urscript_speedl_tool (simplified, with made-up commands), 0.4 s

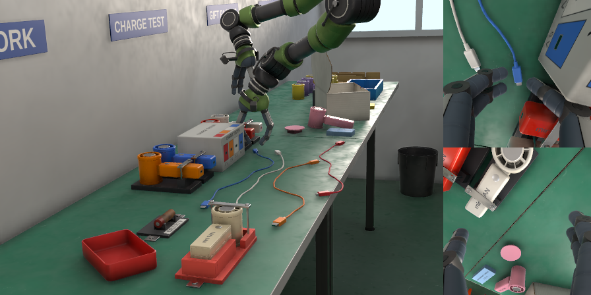R 68 314 1977, 0 100 0, -42 0 91, 126, tips 0 -75 146, 12 74 147, -12 74 147. L 81 422 1764, 0 100 0, -99 0 16, 25, tips 0 21 145, 12 -21 147, -12 -21 147. Base. Camera 1263, -1 24 97, 100 5 0

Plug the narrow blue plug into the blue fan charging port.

right: speedl(in_tool([0.000, 0.000, 0.000, 0.00, 0.00, 0.00]), a=5)
right: rq_move(0)
right: set_thumb([0.000, 0.000, 0.000])
right: set_index([0.000, 0.000, 0.000])
right: set_middle([0.000, 0.000, 0.000])
left: speedl(in_tool([0.000, 0.001, 0.006, 0.00, 0.00, 0.00]), a=5)
left: rq_move(204)
left: set_thumb([0.000, 0.000, 0.000])
left: set_index([0.000, 0.000, 0.000])
left: set_middle([0.000, 0.000, 0.000])
set_base([0.000, 0.000, 0.000])
